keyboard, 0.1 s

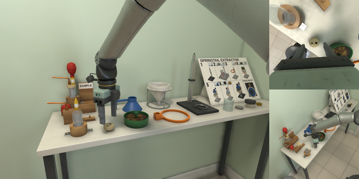R -102 258 555, 0 100 0, 43 0 90, 66. Base. Camera 316, 0 25 97, 100 -1 0

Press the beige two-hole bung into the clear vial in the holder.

> f5
